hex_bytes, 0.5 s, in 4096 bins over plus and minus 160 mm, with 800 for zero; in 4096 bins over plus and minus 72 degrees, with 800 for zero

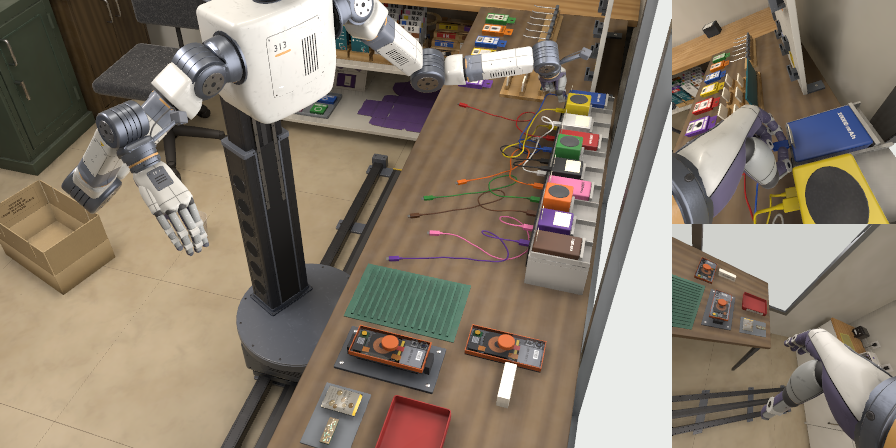R -344 865 984, 0 100 0, 67 0 -74, 96, tips 15 -12 123, 21 106 124, 4 106 125, -13 107 122, -28 104 102. L 604 1142 1794, 30 95 -12, -21 -6 -98, 0, tips 15 -36 105, 18 -58 109, 7 -45 63, -10 -43 56, -22 -42 51. Base. Camera 1237, -4 66 75, 100 6 0

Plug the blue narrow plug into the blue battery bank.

80080080080080080000080080080080080080080080080080080080080080080083180780F7E27F87F2FFB800800800800800800800800800800800800800800800800800800
